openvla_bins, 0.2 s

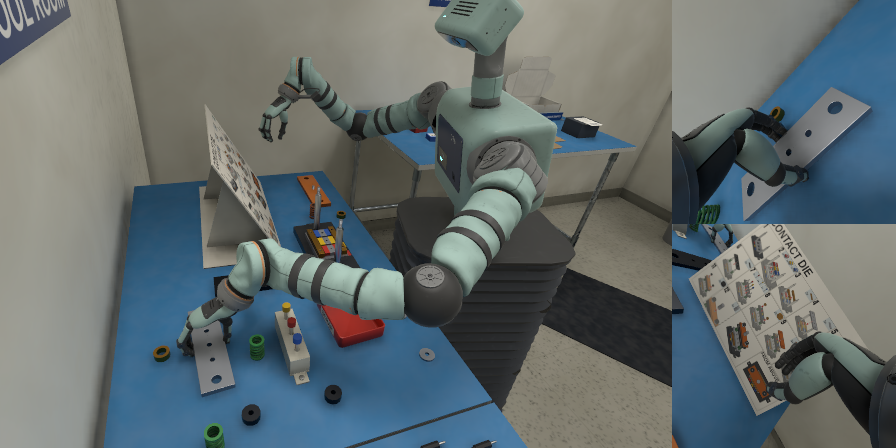R -180 -256 1187, -8 84 53, -78 28 -56, 21, tips 13 23 104, 18 56 105, 3 57 105. L -237 223 754, -7 84 53, 92 -15 37, 50, tips 13 -9 105, 19 -71 105, 3 -71 105. Base. Camera 619, 7 -84 -53

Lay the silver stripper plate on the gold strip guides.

128 128 128 128 128 127 67 128 128 128 128 128 128 128 128 128 131 116 126 128 128 128 109 128 128 128 128 128 128 128 128 128 128 128 128
